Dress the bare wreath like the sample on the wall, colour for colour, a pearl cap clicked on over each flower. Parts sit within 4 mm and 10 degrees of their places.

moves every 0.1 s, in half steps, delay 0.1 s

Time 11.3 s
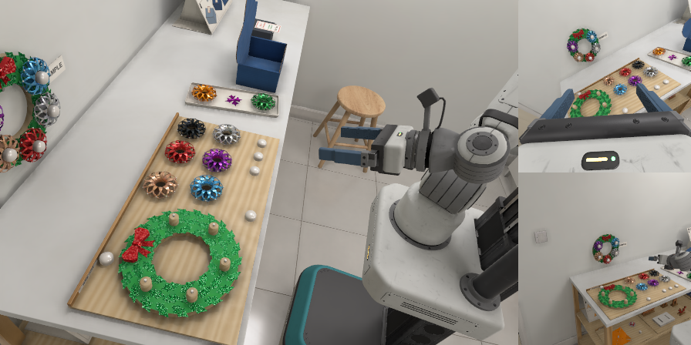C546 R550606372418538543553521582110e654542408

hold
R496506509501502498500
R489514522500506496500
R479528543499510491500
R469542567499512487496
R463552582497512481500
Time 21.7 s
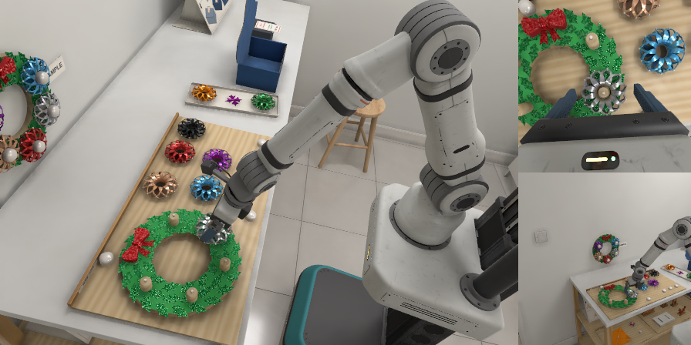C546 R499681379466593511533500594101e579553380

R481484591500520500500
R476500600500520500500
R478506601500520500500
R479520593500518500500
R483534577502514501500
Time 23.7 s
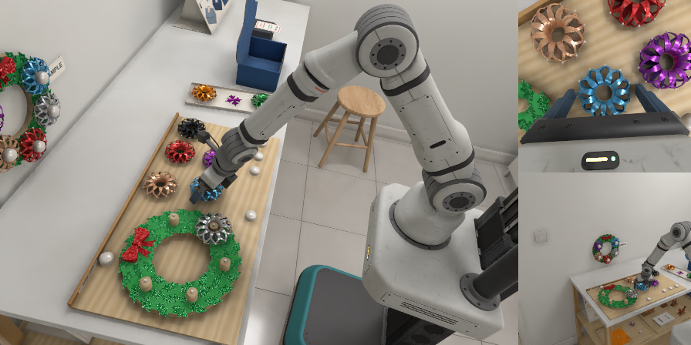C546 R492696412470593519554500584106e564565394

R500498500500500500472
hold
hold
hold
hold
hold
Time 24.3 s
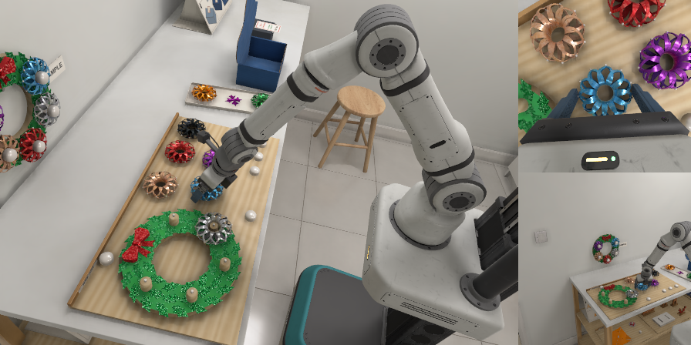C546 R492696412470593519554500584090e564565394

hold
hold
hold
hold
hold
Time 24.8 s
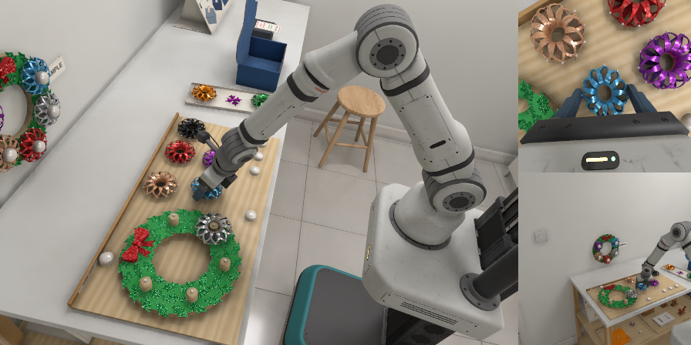C546 R492696412470593519554500584079e564565394

R500486500
R499470497
R497444492
R491428479
R477434454500496500500
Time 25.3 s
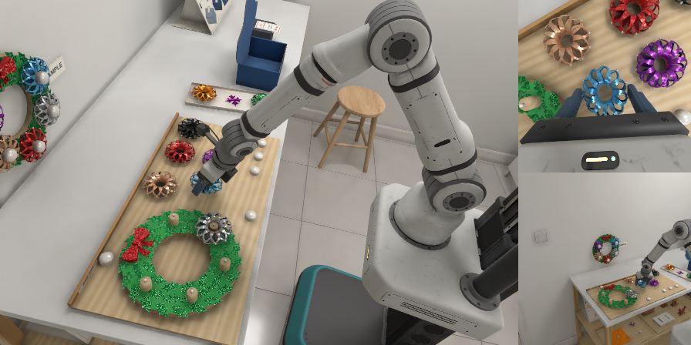C546 R491685410470593519554500584079e570560392

R465454430501494498500
R456478416501492498500
R454494413498490499500
R456502416498490499500
R460504422500492500500
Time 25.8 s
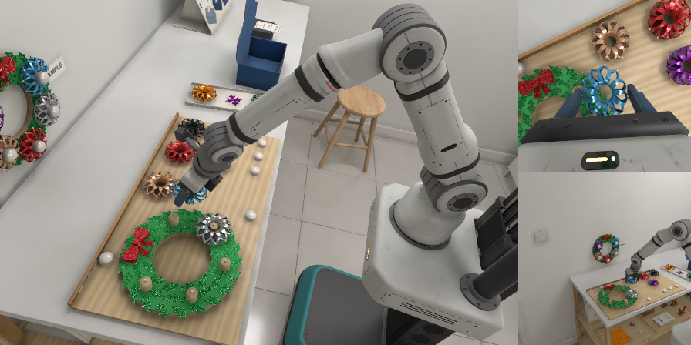C546 R480679390469594517547500588079e567562382

R471508442499494502500
R483510466499496502500
R492506486
hold
hold
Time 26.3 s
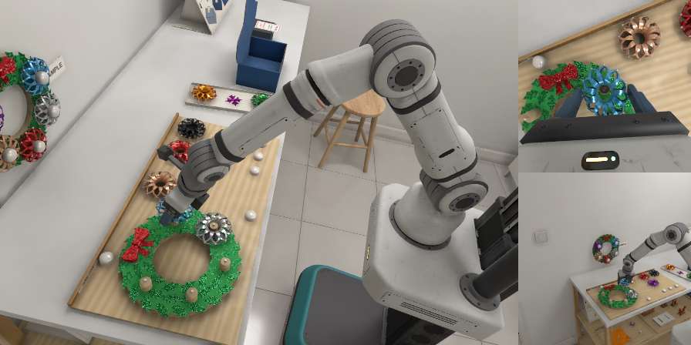C546 R476681381468593516545500589079e564565378

hold
hold
R496508500
R494518500
R496528500
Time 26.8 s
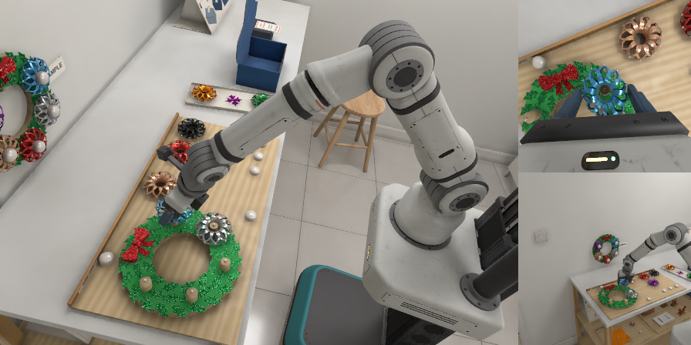C546 R475683381468593516545500589079e563566378

R498528499
R500522500
R500516500500500500510
R502508501
hold
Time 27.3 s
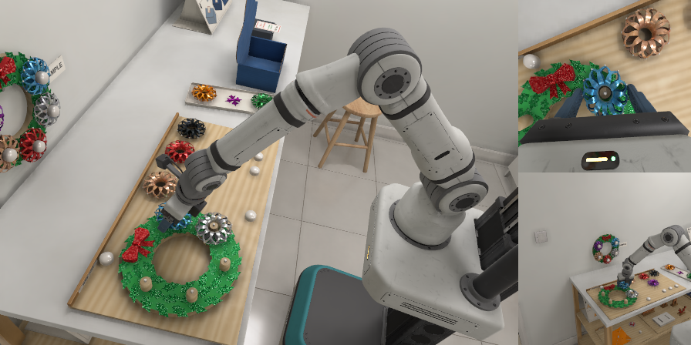C546 R475688381468593516545500590082e561569378

hold
R500500500500500500512
hold
hold
hold
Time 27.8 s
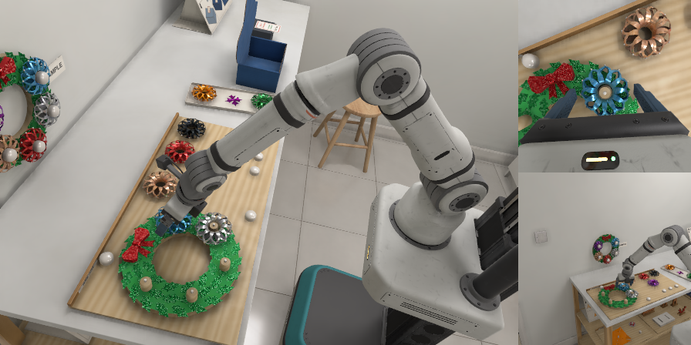C546 R475688381468593516545500590101e560569378

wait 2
R500482500
R500464504
R497450529500502500500
R494448558500504500505
R492464585500506500500
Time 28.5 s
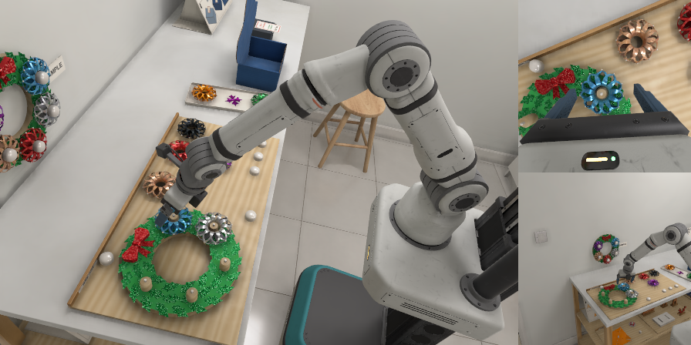C546 R474679387468593516546500589101e564565381

R492484602500506500500
R491496610500506500500
R490500612500506500500
R491500610500506500500
R491500610502506501500
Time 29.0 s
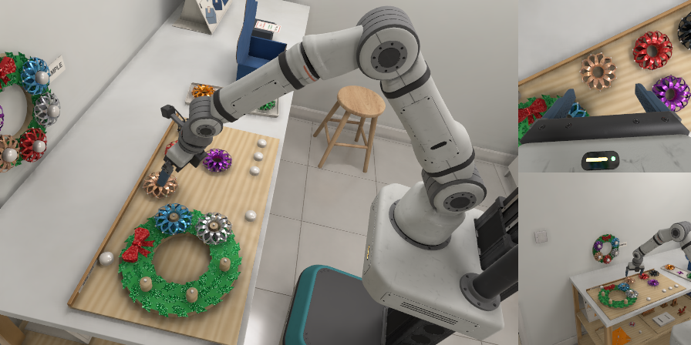C546 R472677416470594517551500586106e563566395

R491502610502506501500
R490506608500506500500
R491524600
R492540585502502501500
R497544552502502501500
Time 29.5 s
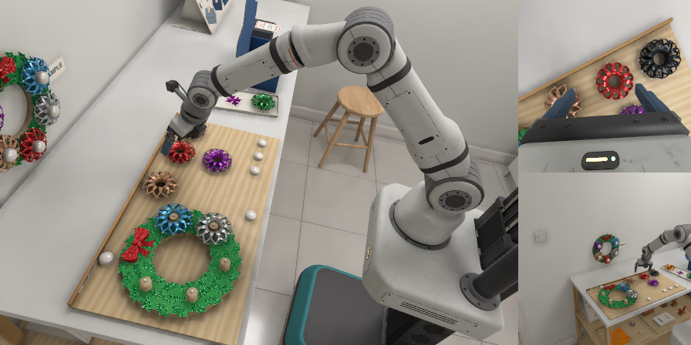C546 R469682443470594519554500584106e559574409

R498536523
R500520504
R500506500
hold
hold
hold
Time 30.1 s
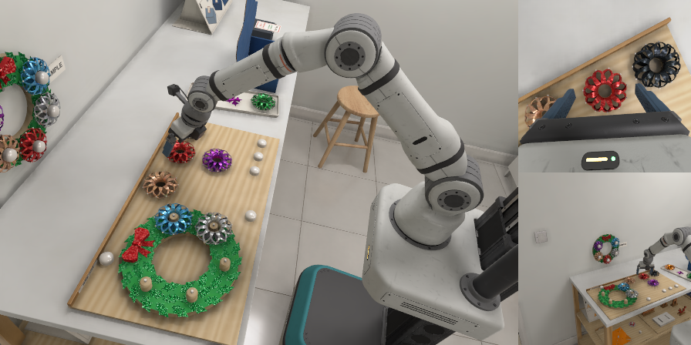C546 R469687446470593519555500584106e557577411

R500510500
R500520500
R500532500
R500536500
R500530500
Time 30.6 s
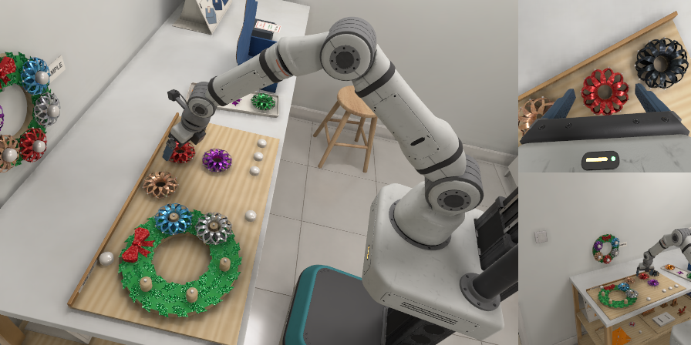C546 R469694446470593519555500584106e555580411

R500522500
hold
hold
R501498498500500500472
hold
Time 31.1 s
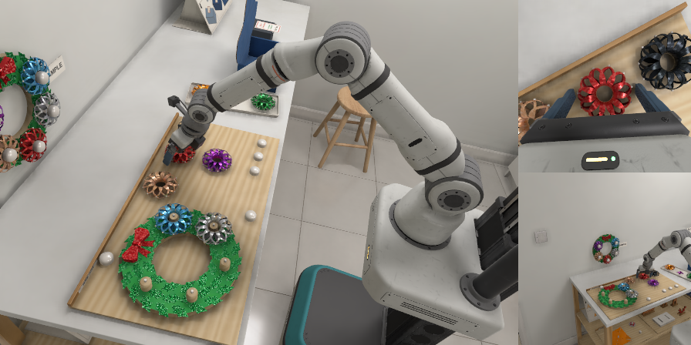C546 R469696446470593519555500584106e554581412

R500500500
hold
R502500501
hold
hold
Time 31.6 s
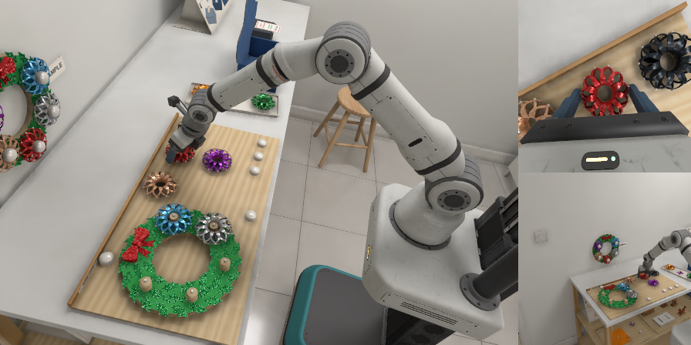C546 R469696446470593519554500584081e554581412

R500500500
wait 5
R500502500
hold
hold
R500486500
R501466496
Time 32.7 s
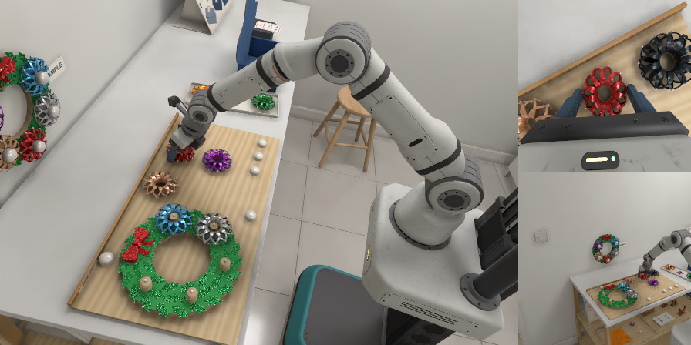C546 R469696446470593519554500584078e555581411

R507438483
R516424465500502500500
R526436439
R537460416500498500500
R541480402
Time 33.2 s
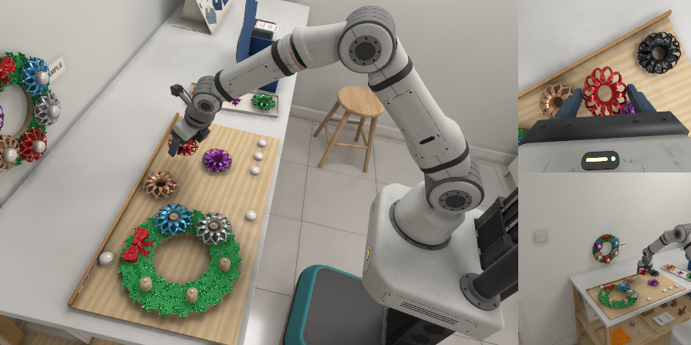C546 R474681433470593520555500584078e563568403

R543492401498496499500
R541498400499496497500
R541500400501496498500
R542500398500494500500
R544500399498492499500
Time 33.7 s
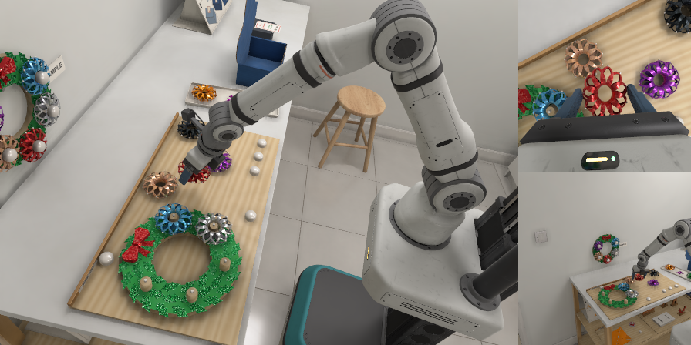C546 R485679406469593519551500586078e570559390

R544500399498492499500
R542502398498492499500
R542502398500492500500
R541500400500490500500
R542500398498490499500
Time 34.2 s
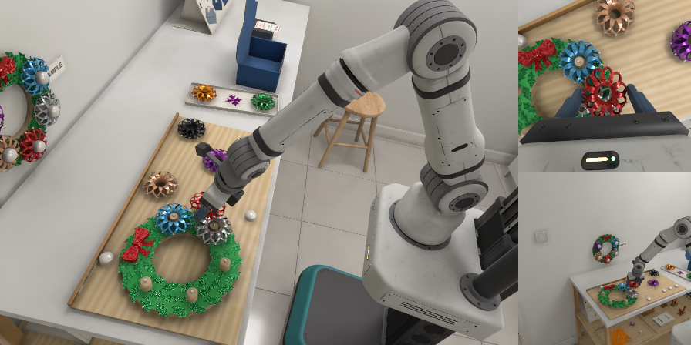C546 R497679379468593516544500590078e577554378

R544500399498490499500
R542502403498488499500
R538506408499486497500
R529510432501488498500
R519512458500492500500
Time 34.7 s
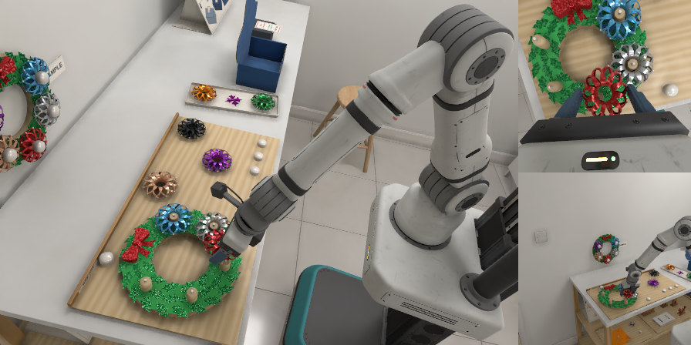C546 R507680356467594513535500594078e582553369

R507508481
R502502494
hold
hold
R500510500
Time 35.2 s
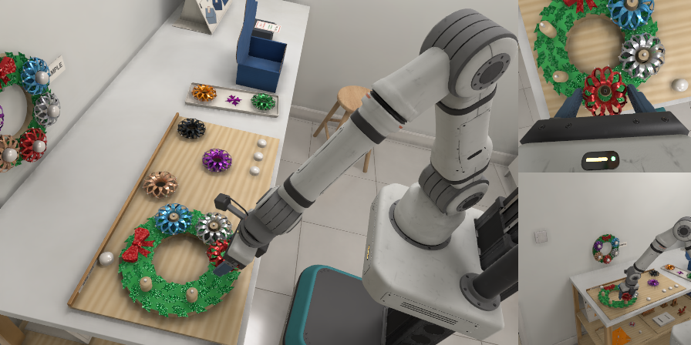C546 R508681352466593512533500594078e582553366

R500520500
R500526500
R500526500
R500522500
R500516500500500500510
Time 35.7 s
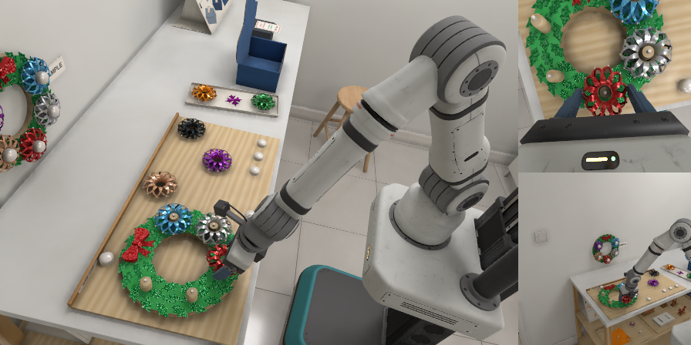C546 R508688352467594512533500594079e578556364

hold
R500506500
hold
R500498500500500500512
hold
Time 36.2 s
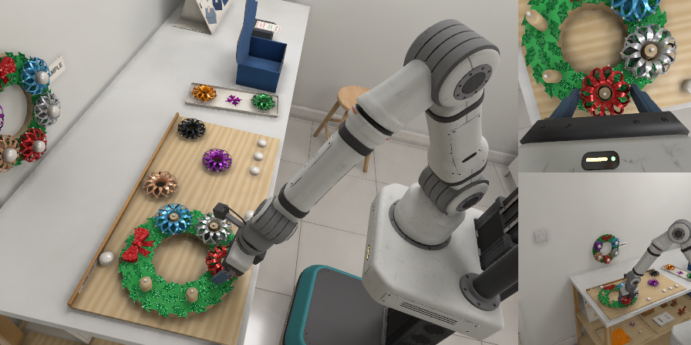C546 R508689352467594512533500594097e577557364

hold
hold
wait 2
R500484500
R500466506
R497450529500502500500
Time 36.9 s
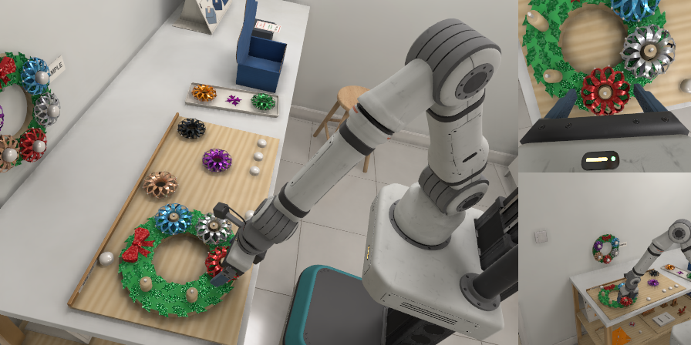C546 R508686352467594512533500594100e580555365

R494448558500506500506
R490464586500510500500
R488484603500512500500
R485496610500512500500
R485498610500512500500
